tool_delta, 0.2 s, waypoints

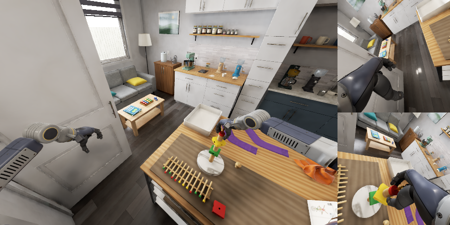R 312 504 447, 0 100 -1, -23 1 97, 38, tips 15 20 125, 24 73 125, 7 73 126, -10 40 63, -22 40 58. L -400 494 376, -3 100 2, -20 1 -98, 74, tips 15 -2 124, 24 -91 125, 7 -91 126, -10 -40 66, -21 -39 60. Base. Head 0 37. Camera 1706, 0 61 79, 100 0 0

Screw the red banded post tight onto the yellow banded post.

R499500500499499465501t499501500i500500501m500500500r500500501l500500500 L500500500500500499499t500500500i500500500m500500500r500500500l500500500 B500500500
